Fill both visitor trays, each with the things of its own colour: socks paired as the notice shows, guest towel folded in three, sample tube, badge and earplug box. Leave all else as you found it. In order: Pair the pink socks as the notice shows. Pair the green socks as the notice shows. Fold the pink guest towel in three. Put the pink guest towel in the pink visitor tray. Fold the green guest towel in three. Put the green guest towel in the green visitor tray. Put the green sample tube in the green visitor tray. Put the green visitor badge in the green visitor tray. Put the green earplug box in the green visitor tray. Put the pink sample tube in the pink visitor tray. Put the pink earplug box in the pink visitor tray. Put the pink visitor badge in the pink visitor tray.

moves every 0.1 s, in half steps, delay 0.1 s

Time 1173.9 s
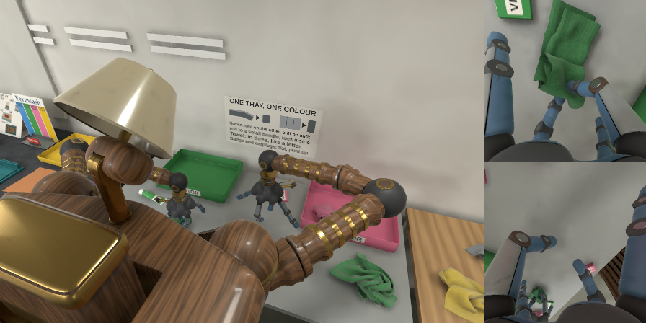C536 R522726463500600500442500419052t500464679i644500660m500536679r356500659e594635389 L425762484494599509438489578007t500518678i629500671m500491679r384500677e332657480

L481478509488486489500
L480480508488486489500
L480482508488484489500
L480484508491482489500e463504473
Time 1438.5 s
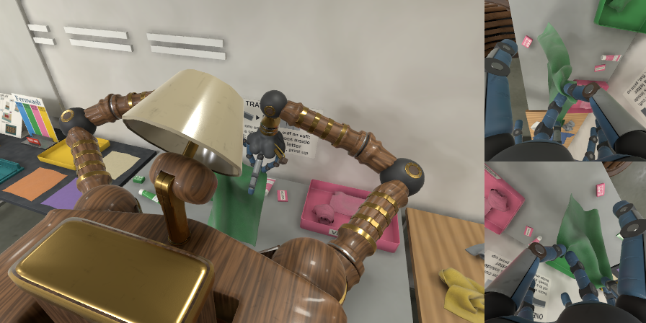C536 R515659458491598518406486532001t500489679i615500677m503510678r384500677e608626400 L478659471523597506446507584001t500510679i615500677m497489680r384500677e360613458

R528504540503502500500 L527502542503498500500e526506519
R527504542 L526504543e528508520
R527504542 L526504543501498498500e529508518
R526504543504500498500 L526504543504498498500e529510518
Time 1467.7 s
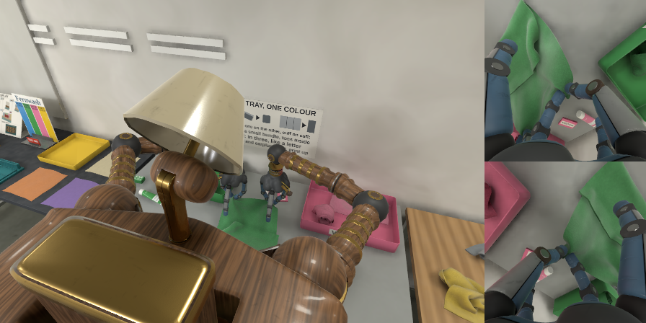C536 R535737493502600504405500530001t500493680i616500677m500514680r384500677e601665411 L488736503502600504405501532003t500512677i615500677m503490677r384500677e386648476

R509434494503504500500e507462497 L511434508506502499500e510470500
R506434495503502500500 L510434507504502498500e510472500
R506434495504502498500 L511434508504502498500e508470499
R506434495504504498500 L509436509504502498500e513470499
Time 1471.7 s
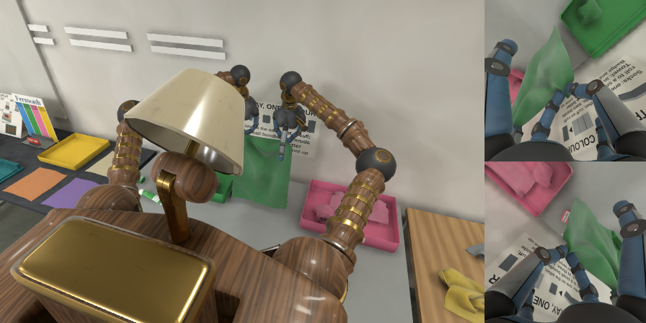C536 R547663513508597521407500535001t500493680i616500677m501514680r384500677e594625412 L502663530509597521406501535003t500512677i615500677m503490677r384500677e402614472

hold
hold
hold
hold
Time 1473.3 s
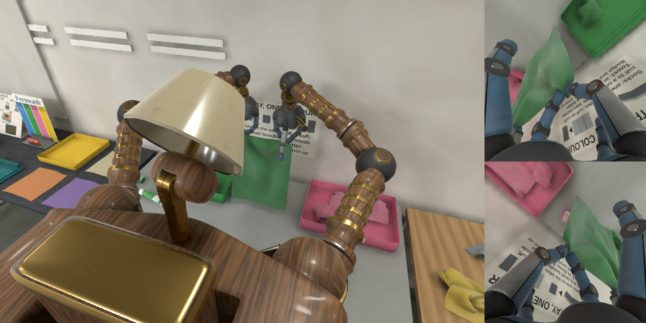C536 R547664513508597521406500535001t500493680i616500677m501514680r384500677e594625412 L502663530509597521406501535003t500512677i615500677m503490677r384500677e402614472

R497526490 L497526490
R496530485 L499530484
R492532480e508516499 L495532479
R492532474497500500500 L490530476499500502500
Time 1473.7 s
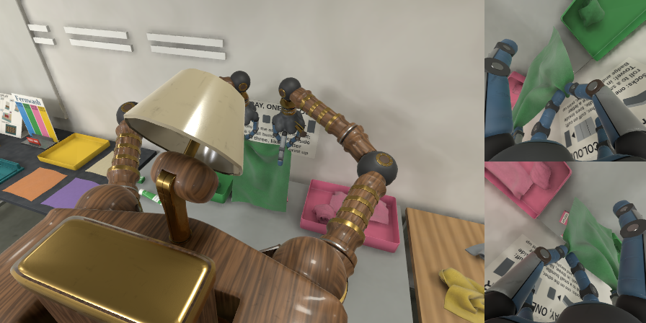C536 R547669511508597521407500536001t500493680i616500677m501514680r384500677e597629412 L501670528508598520407500536003t500512677i615500677m503490677r384500677e400616473

R491528469 L488528469
R487526466 L487526466497500500500
R487524466496500502500 L487524466e487510501
R490522466 L489524465497500500500e490506500
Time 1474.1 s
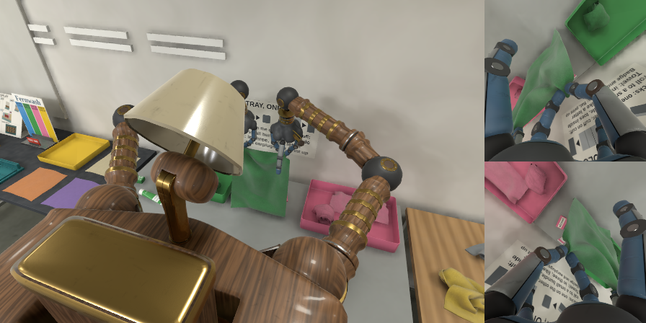C536 R544676505508598520407500536001t500493680i616500677m501514680r384500677e600632410 L499676522507598520407500536003t500512677i615500677m503490677r384500677e396619473

R489522465 L489522465496500502500
R487522463497500500500 L487520463
R487520463496498502500e509510494 L487518463497500500500
R486518461496500502500 L485518462497500500500
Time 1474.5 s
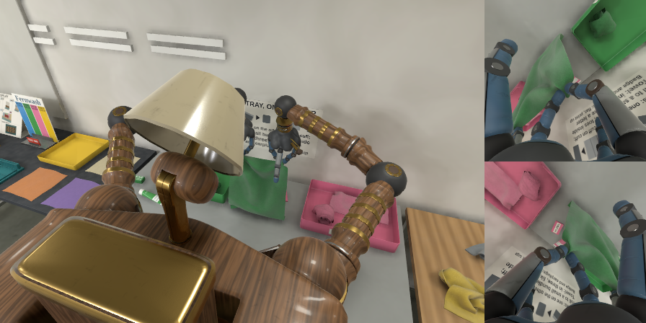C536 R542682498507598518407500536001t500493680i616500677m500514680r384500677e603635408 L496682515506598518407500536003t500512677i615500677m503490677r384500677e391620472

R486516461496500502500 L485518459496500502500
R486518461 L485518459
R486518461497500500500 L486516461497500500500e487506498
R485516459497500500500 L486516461496500502500e490504497
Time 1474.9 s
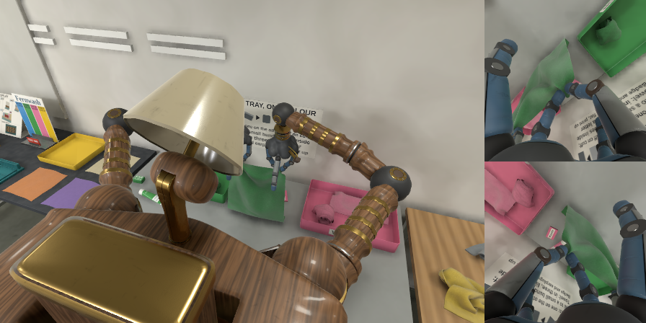C536 R538686490506598517406500535001t500493680i616500677m500514680r384500677e606637405 L493686506506598517407499536003t500512677i615500677m503490677r384500677e387621472

R486514458496500502500 L485516459e488506499
R486516458 L486516458497500500500e488508499
R486516458496500502500 L486514458496500499500e488508499
R486516458 L485514459496500502500
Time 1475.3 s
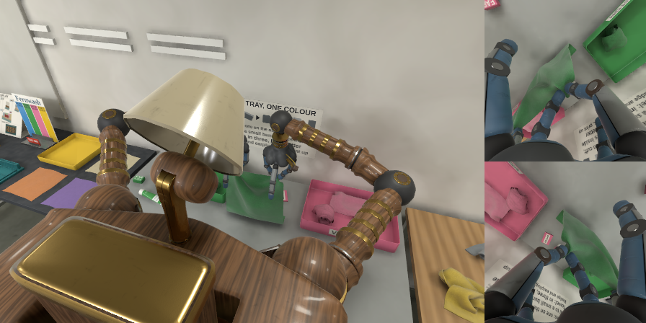C536 R535690481505599515406500535001t500493680i616500677m500514680r384500677e609640403 L490690498505599515406500535003t500512677i615500677m503490677r384500677e383621471

R485514459497500500500 L485514459
R485516459497500500500e505510496 L486516458497502500500
R485516459496500502500e506508495 L485516459494500501500
R485516459496500502500 L485516459
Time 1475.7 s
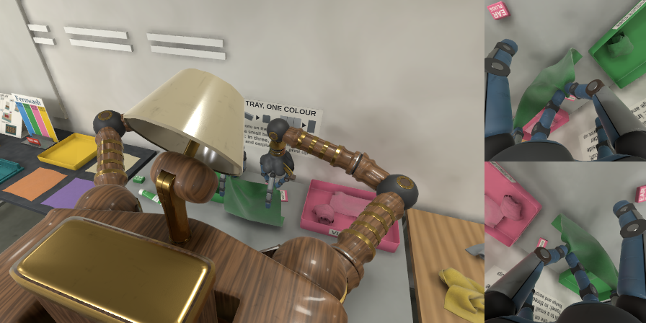C536 R532694472505599513407500536001t500493680i616500677m500514680r384500677e611642401 L486694489505599513407500536003t500512677i615500677m503490677r384500677e379622470

R486516461497500500500 L485516459
R488516459497500500500 L486516461497502500500
R486516461496500502500 L486516461496500502500e494504498
R487516463 L486516461496500502500
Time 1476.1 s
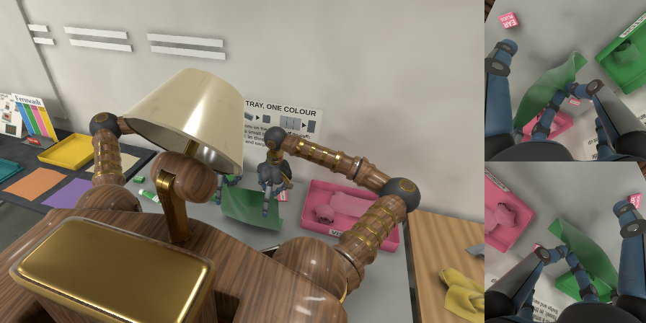C536 R529698463504599511407500536001t500493680i616500677m500514680r384500677e612644400 L483698480504599511407500536003t500512677i615500677m503490677r384500677e376624469

R487518463497500500500e500510500 L487516463
R487518463496500499500e503510500 L489518465497500500500
R489518465496498502500e501514498 L487520466496500502500
R487522466496500502500e505514496 L487520466
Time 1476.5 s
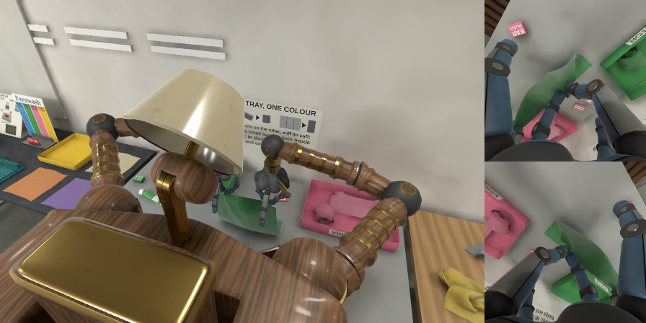C536 R526702456504599509407500536001t500493680i616500677m500514680r384500677e613646399 L480702473503600509407500536003t500512677i615500677m503490677r384500677e374625468

R489522467 L489522467497500500500
R491522469497500500500 L489522470497500500500
R491524471 L489524470
R490526473496500502500 L491526471497500500500
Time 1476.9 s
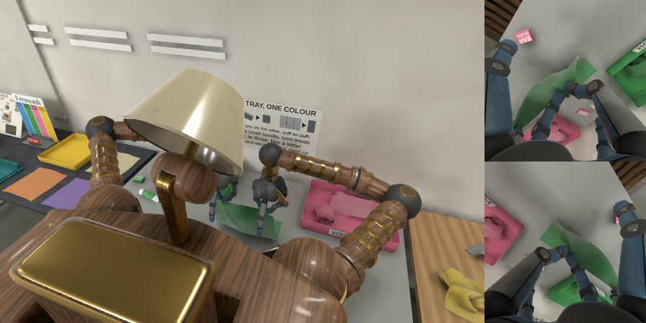C536 R523707449503600507407500536001t500493680i616500677m500514680r384500677e614649398 L477707466503600507407500536003t500512677i615500677m503490677r384500677e372627468

R490526473 L492526474496500502500
R492528474497500500500 L492528474e502512504
R492530474 L492530474497500500500e500512503
R492532474497498500500 L492530474
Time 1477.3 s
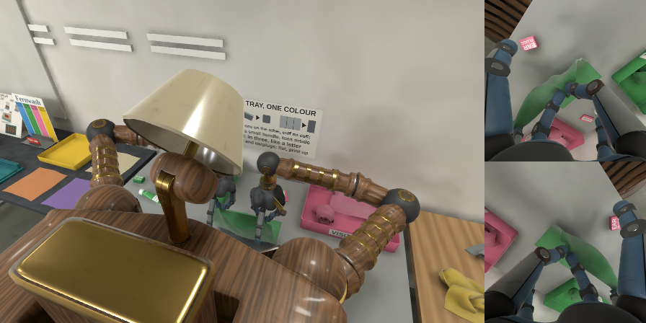C536 R521714443502600505407500536001t500493680i616500677m500514680r384500677e614653398 L475714460502600505407500536003t500512677i615500677m503490677r384500677e372630469

R493532475 L490532476497500500500
R493534475499500502500 L490534476
R492534477498502503500 L492534477499500502500
R494536478497500500500e501518498 L494534478499500502500
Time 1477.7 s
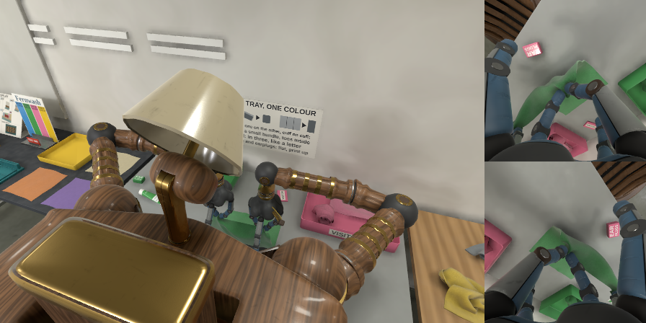C536 R519721438502600504406500535001t500493680i616500677m500514680r384500677e614658398 L473721455502600503407500536003t500512677i615500677m503490677r384500677e371634469

R492538477497500500500 L492538477497500500500
R492538477 L492538477497500500500e506522505
R492538480499500502500 L492538480
R495540479 L494538481499500502500
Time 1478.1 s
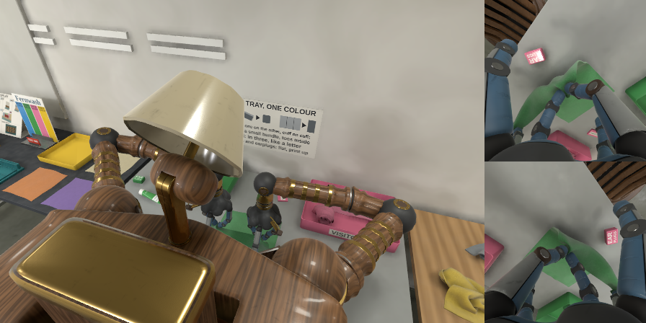C536 R517730434501600502407500536001t500493680i616500677m500514680r384500677e614663397 L471730451501600502407500536003t500512677i615500677m503490677r384500677e371639470

R494540481497500500500 L494540481497500500500
R495534484 L495534484
R493528485 L495528486499500502500
R497520488499500502500 L497522488
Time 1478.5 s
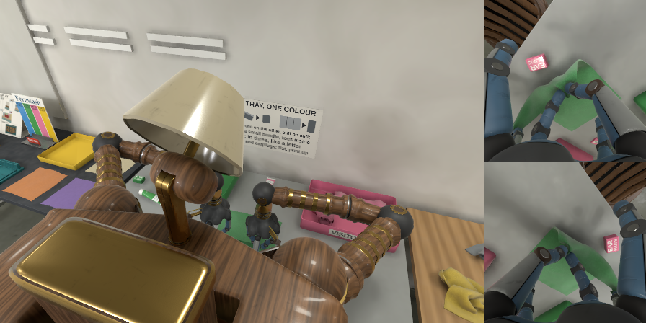C536 R516739430501600500407500536001t500493680i616500677m500514680r384500677e614669397 L470739447500600500407500536003t500512677i615500677m503490677r384500677e372645471

R499514492 L497516490
R501508496
R500502497
hold
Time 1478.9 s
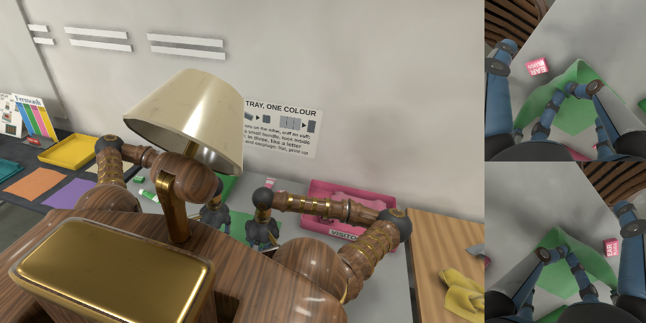C536 R516743428500600500407500536001t500493680i616500677m500514680r384500677e614672396 L469742446499600500407499536003t500512677i615500677m503490677r384500677e372648472

hold
hold
R500500503 L500500503
R503502510 L503502510
R504504515 L505504514498500499500
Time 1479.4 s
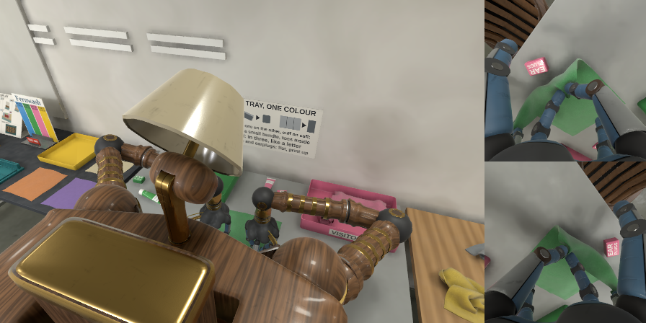C536 R516743429500600500407500536001t500493680i616500677m500514680r384500677e614672396 L469743446499600500407499536003t500512677i615500677m503490677r384500677e372648472

R504504518 L507506517497500500500e503500502
R505506524497498500500 L506508522
R506508529 L508510526497500500500
R508510530499500502500 L507510527
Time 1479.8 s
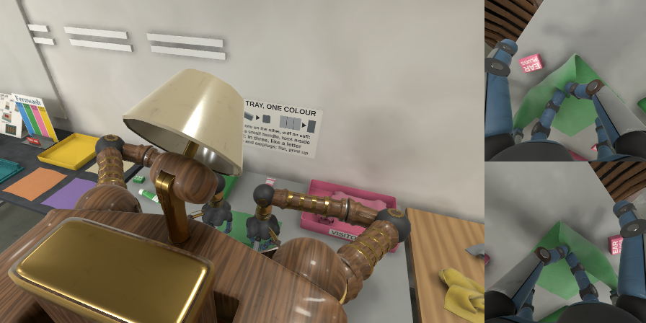C536 R517744434500600498406500535001t500493680i616500677m500514680r384500677e613672397 L471744451499600498407500536003t500512677i615500677m503490677r384500677e373648472

R506512529 L507510527
R507512527499500502500e496498505 L507512527500498500500
R509512529e491498509 L508512526497498500500
R509512529498500499500 L507512527
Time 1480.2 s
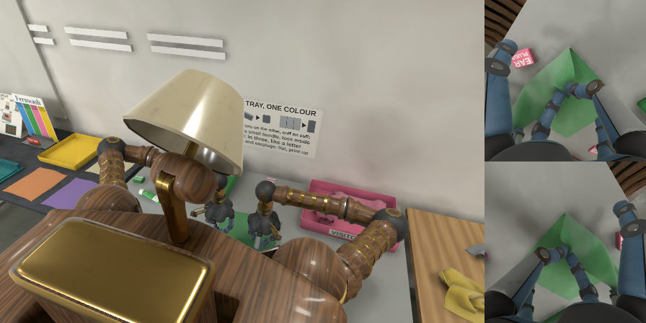C536 R518747441499600497406500535001t500493680i616500677m500514680r384500677e613673397 L473747458499600496406500535003t500512677i615500677m503490677r384500677e373651472

R509514529 L507514527
R509514529499498502500 L508516526500498500500
R507516527 L507516525499498502500
R508518526 L507516525e514510505
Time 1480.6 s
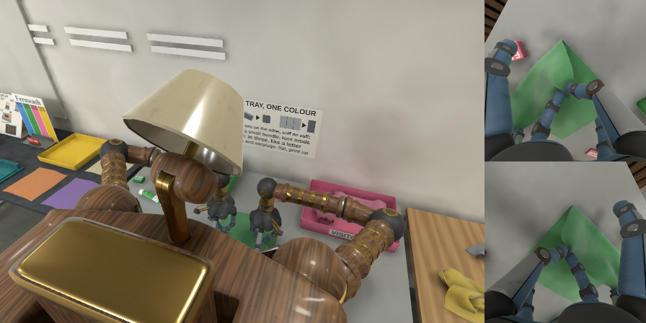C536 R520751448498600495406500534001t500493680i616500677m500514680r384500677e611674399 L475751464499600495406500534003t500512677i615500677m503490677r384500677e375653473

R507518525500500500500 L506518522500500500500e514506505
R506520522499498502500 L506520519497500500500
R504522518499498502500 L506520519497498500500
R504524515497500500500 L505524516
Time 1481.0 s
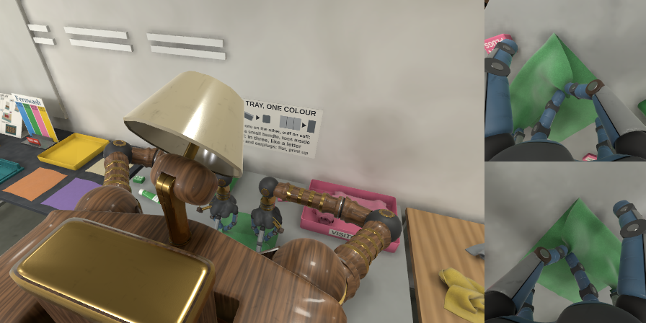C536 R522755454497600493406500533001t500493680i616500677m500514680r384500677e610677400 L476756469498600493406500534003t500512677i615500677m503490677r384500677e377655474

R505526514497498500500e491508506 L503528512499498502500
R505524511 L502526511
R501522508499500502500 L501522508499498502500
R501518506499500502500 L502516504
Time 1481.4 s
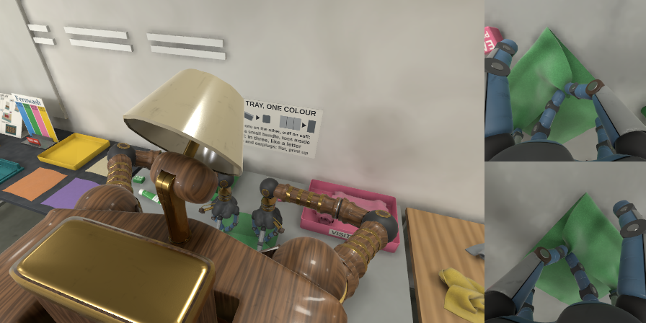C536 R523761457497600491405500532001t500493680i616500677m500514680r384500677e608679401 L477762473497600491406500533003t500512677i615500677m503490677r384500677e379659474

R502512501 L502510501498500499500
R501506498 L500506500
hold
hold
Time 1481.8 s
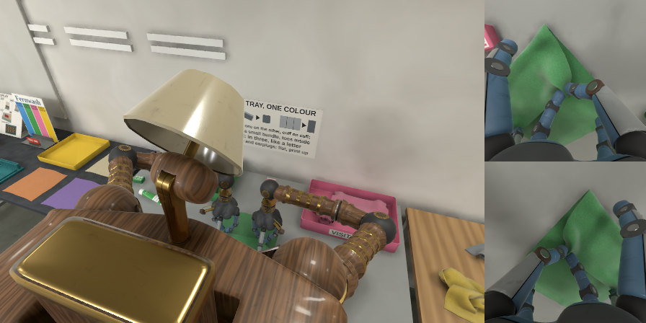C536 R523764458496599491405500532001t500493680i616500677m500514680r384500677e607681401 L477764473497599490405500532003t500512677i615500677m503490677r384500677e380662474

hold
L501498498
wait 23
R501498498t500517489 L498496499m497518489
R501496498t500508493i508500496m500484489r492500496 Lt500495496i508500496m497509493r492500496
R504496498t500490499i517500491m500502496r480500489 L497496500t500509500i520500489m497493499r483500491
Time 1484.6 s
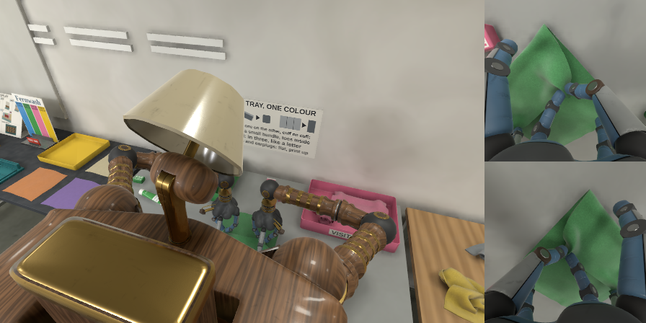C536 R523764458496600491405500532001t500493680i616500677m500514680r384500677e607681401 L477764473497599490405500532003t500512677i616500677m503490677r384500677e380662474

R507496497t500480500i523500487m500515499r478500487 L497496500t500518502i522500487m497481502r477500487
R507494497t500477500i522500485m500519500r479500486 L494494501t500519502i521500486m497479503r480500487
R507494497t500482500i515500489r486500489 L494494501i514500489r485500489
R507494497t500493500i509500493m500508501 L494494501t500504500i509500493m500493501r491500492
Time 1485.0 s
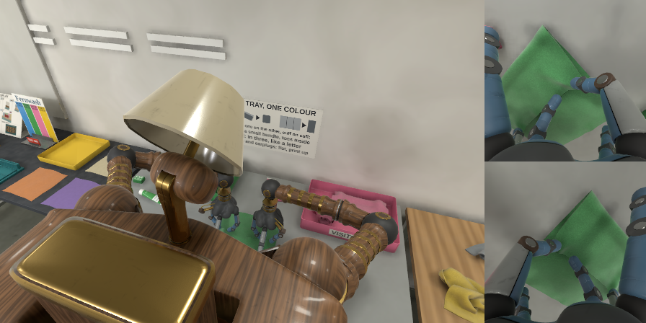C536 R524763458496600491405500532034t500473679i640500663m500526678r360500663e608680400 L476763474497599490405500532037t500529679i639500663m500473678r361500664e379661474

R507494497 L493494503500498503500
R507494497r498500498 L495494504
R507496497 L496494502500500500500
R507496497 L494494501
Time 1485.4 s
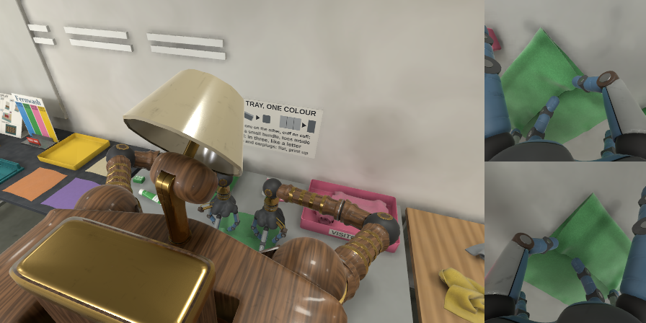C536 R526762458496600491405500532043t500469679i646500658m500531679r355500658e609680399 L474762475496599490405499532043t500531679i646500658m500469679r354500658e378660474

R507494497498500499500 L494494501
R507494497 L494494501
R506496499 L494494501
R504496498
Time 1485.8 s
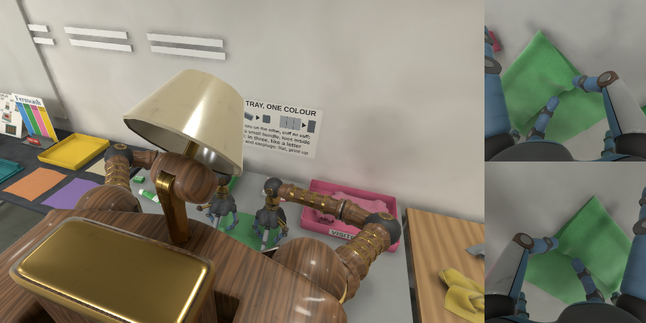C536 R527761457497599490405500532043t500469679i646500658m500531679r354500657e610679399 L473761476496599490405500532043t500531679i646500658m500469679r354500657e377660473

R502496497 L498496499
hold
hold
hold
R504494505 L502494504
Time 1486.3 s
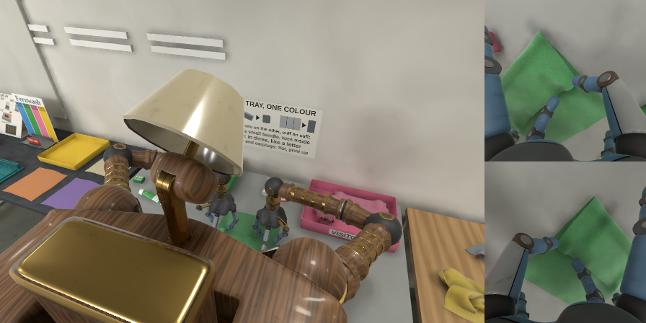C536 R528761457497599490405500532043t500469679i646500658m500531679r354500657e610679399 L473761476496599490405500532043t500531679i646500658m500469679r354500657e376659473

R506488512502500501500 L505488511503500500500
R506484519504500501500 L508484520
R508480526e496484509 L508480526504500498500e514486505
R513480534504500498500e492482514 L511480533506500499500
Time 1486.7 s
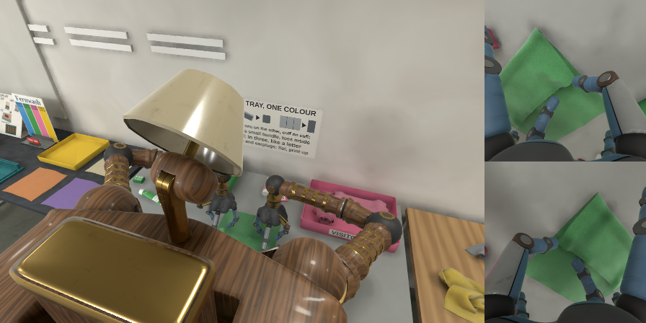C536 R529759460497600491405500532043t500469679i646500658m500531679r354500657e610678399 L474759479496600491405499532043t500531679i646500658m500469679r354500657e377658474

R514482539507500497500e493484513 L515482538507500497500
R514490539506500499500 L518488540
R514494542506500499500 L517494542506500499500
R516498543 L517500542506500499500
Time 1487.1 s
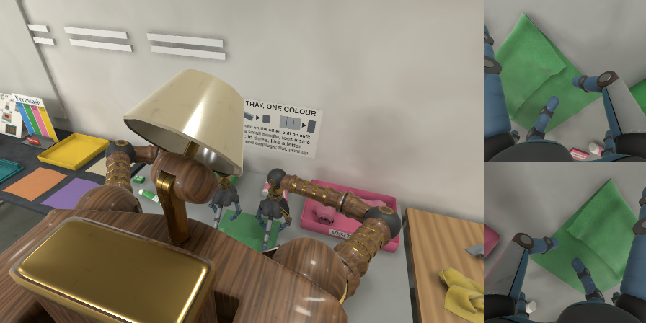C536 R532755469498600494405499532043t500469679i646500658m500531679r354500657e609674401 L477755487498600494405500532043t500531679i646500658m500469679r354500657e380656475

R516502543504500498500 L516502543504500498500
R516506543506500499500 L516506543504500498500e523508506
R514508542506500499500 L517508542506500499500e529502508
R512510538504500498500 L515508538506500499500
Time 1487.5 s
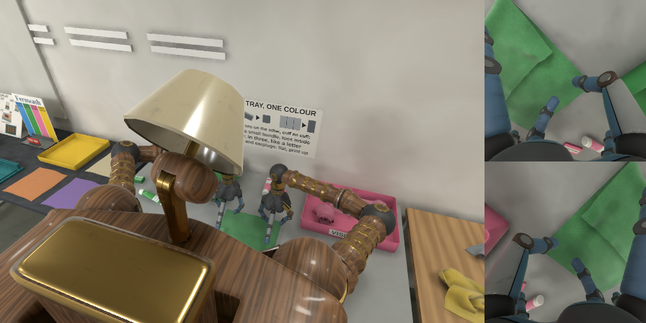C536 R535756479498600497405499532043t500469679i646500657m500531679r354500657e606674404 L481756497499600497405500532043t500531679i646500658m500469679r354500657e384657476

R509512531504500498500e485500514 L512510531504500498500
R507508525 L510510524504500498500
R505506516 L505508516
R503504507503500500500
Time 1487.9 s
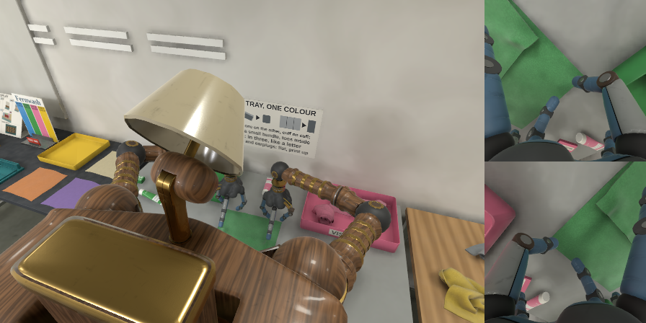C536 R537759487499600499405500532043t500469679i646500658m500531679r354500657e603674407 L484759505500600499405500532043t500531679i646500658m500469679r354500657e388658477

hold
R502498497 L502498497
hold
hold
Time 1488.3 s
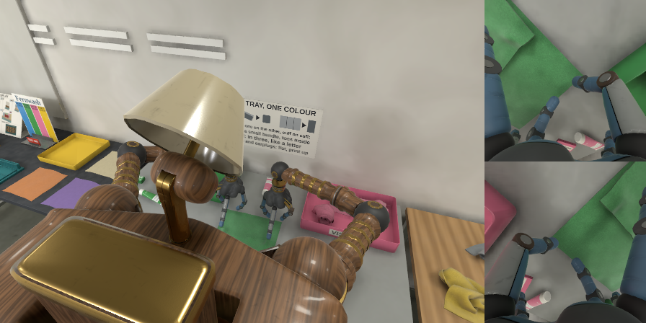C536 R538759488499600500405500532043t500469679i646500658m500531679r354500657e603675407 L484759506500600500405500532043t500531679i646500658m500469679r354500657e388659477

hold
R499502502 L500502500
R498504506 L500504503
R499508509500502500500 L500508507
R499510512 L501510508
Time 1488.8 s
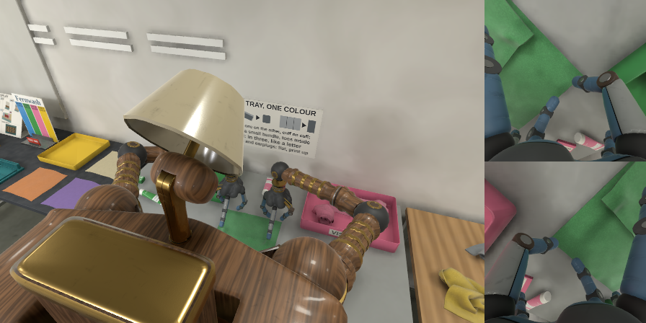C536 R538760489499600500405499532043t500469679i646500658m500531679r354500657e602675408 L484760507500600500405500532043t500531679i646500658m500469679r354500657e389659477

R497514510501502498500 L503514507
R497518508 L502518504
R498522503501502498500 L500522503
R500522500 L502522501
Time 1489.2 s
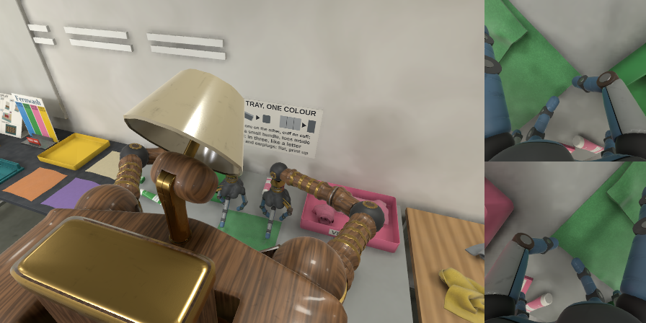C536 R537764492500600500406500533043t500469679i646500658m500531679r354500657e600677409 L485764509500600500405500532043t500531679i646500658m500469679r354500657e390662477

R501520498 L501520498
R501516498 L500516497
R500512497 L498512499
R500510497 L498508499
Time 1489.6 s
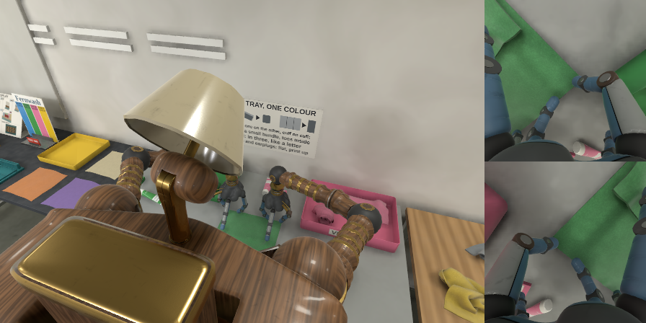C536 R537768492500600500406500534043t500469679i646500658m500531679r354500657e599680410 L485769509500600500405500532043t500531679i646500658m500469679r354500657e391665477

Le509504501
hold
L501498498
hold
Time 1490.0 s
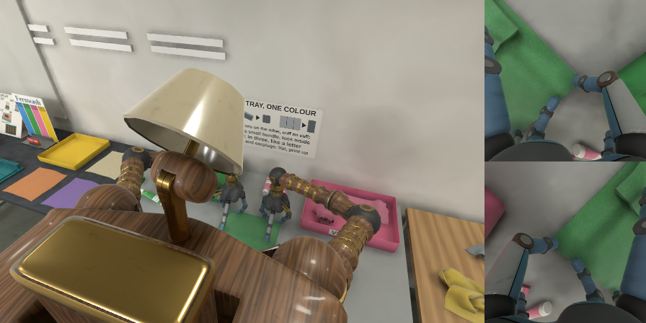C536 R537770492500600500406500534043t500469679i646500658m500531679r354500657e598681409 L485770509500600500405500532043t500531679i646500658m500469679r354500657e391666477

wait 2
R501500498
R501502498 L500500497
R500504497 L500502497
R500504497 L500504497
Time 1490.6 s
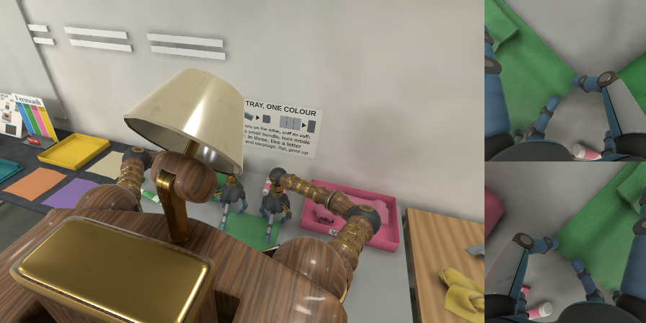C536 R537770492500600500406500534043t500469679i646500658m500531679r354500657e598681409 L485770509500600500405500532043t500531679i646500658m500469679r354500657e391666477

R500504497
L501502498
Rm500499501 L501504498
R501504498 L501504498
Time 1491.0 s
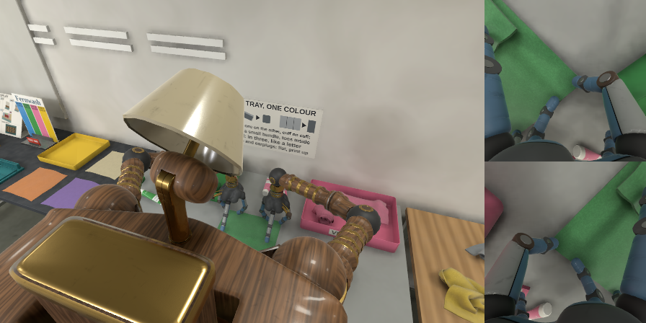C536 R537771492500600500406500534042t500469679i646500658m500531678r354500657e598681409 L485771509500600500405500532042t500531679i646500658m500469678r354500657e391666477

L500504497
Rt500501500
hold
Rm500501501 Lt500497499i499500501m500505498r502500502
Lt500493497i495500504m500509496r506500505
Lt500492497i491500508m500512495r508500506
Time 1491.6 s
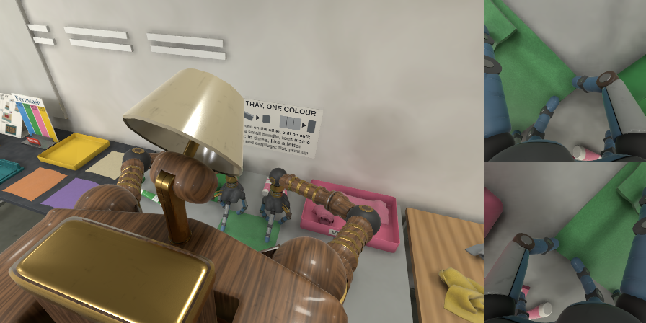C536 R537771492500600500406500534040t500470679i646500658m500530679r354500657e598681409 L485771509500600500405500532039t500530678i646500658m500471678r355500658e391667477

Rt500499500m500501500 Lr508500506
R501504496500500500500 Li492500506m500505498r508500506
Lt500501501i492500506m500500501r508500505
Rm500502501 Lt500502502i493500505m500496503r508500505
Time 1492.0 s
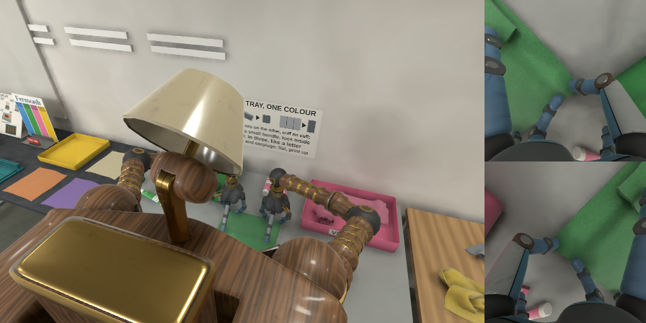C536 R537771492500600500406500534040t500470678i646500658m500530678r354500657e598681409 L485772509500600500405500532022t500523675i635500666m500481674r364500665e391667477

Lt500503502i495500503m500495503r507500505
R500502497t500504500m500496500 L501500498t500498500i499500500m500502500r503500503
R498504499 L504502498t500492497i499500500m500511495r504500503
R496504499t500504500m500496500 L505502496t500490495i495500503m500515492r508500504
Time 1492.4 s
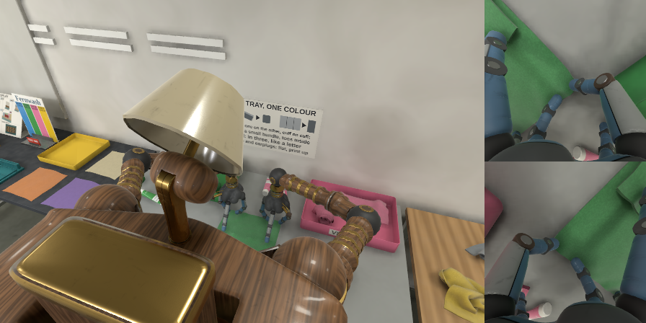C536 R537771492500600500406500534037t500472678i646500658m500529679r354500657e598681409 L485772509500600500405500532024t500523676i630500670m500479675r371500670e391667477

Rt500504501m500496501 L505502496t500491496i492500505m500513493r507500504
R497502498t500504501m500497501 L505500496i492500505r508500504
R496502499t500504501m500496501 L505500496i493500504m500504499r506500503
R496504499t500505500m500495500 L505504496501500498500t500497499r505500503
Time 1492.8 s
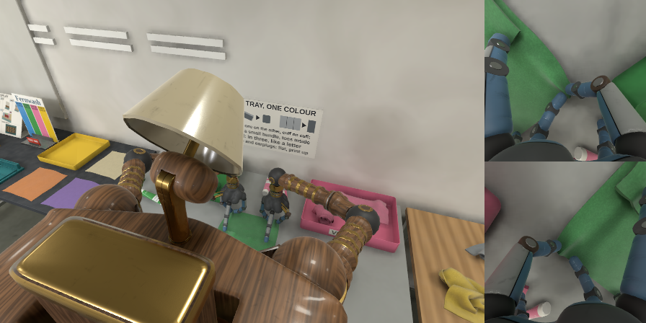C536 R536771493500600500406500534027t500477679i646500658m500524679r354500657e598681410 L486772509500600500405500532004t500514672i625500673m500491670r380500675e392667477

R497504498t500505500m500495500 L505504496m500505499r503500502
R497504498t500505500m500495500 L504504498t500495498m500506498r502500501
R496504499t500505500m500495500 L505504496t500494498m500506498
R496504499t500505500m500495500 L507504497t500493498m500507498
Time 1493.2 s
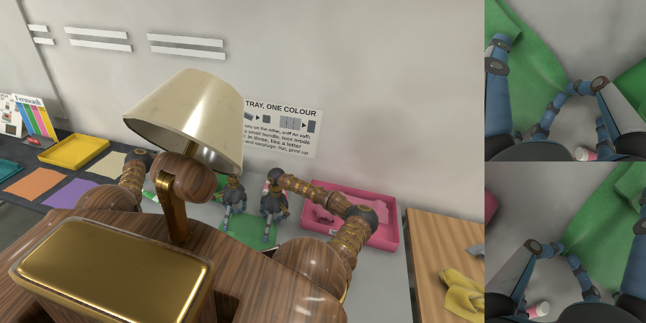C536 R535771493500600500406500534015t500483679i646500658m500518679r354500657e597682410 L487773509500600499405500532003t500514674i624501673m500492670r383500677e393668477

R497504498t500505500m500495500 L507504497m500507497r501500500
R497504498t500505500m500495500 L505504496t500493497m500508496
R496504499t500506500m500495500 L505504496t500492496i496499502m500509495
Rt500500499m500494500
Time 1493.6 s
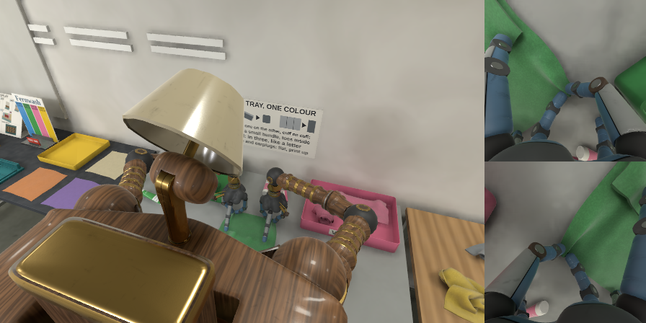C536 R534771493500600500406500534007t500487680i646500658m500514679r354500657e596682411 L488772508500600500405500532002t500513675i623501674m500492672r385500677e394668477

Rt500499499m501494500 L502502497i496499502
Rt500506497m501494497r500500501 Lt500492496i496499502
Rt500513494i495500505m501488491r504500504 Li496499502
Rt500519491i493500506m501481486r508500506
